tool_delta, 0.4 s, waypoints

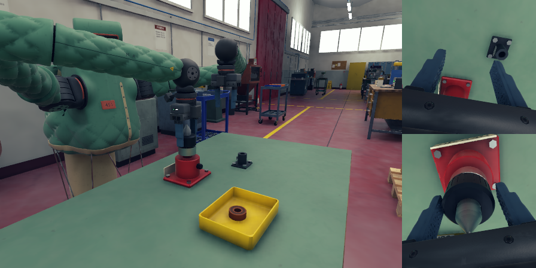R -47 206 732, 0 100 0, 49 0 87, 69. L 96 119 936, 0 100 0, 81 0 -58, 60. Base. Camera 337, 0 25 97, 100 1 0

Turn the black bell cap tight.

R500500501501500395500 L500500500 B500500500
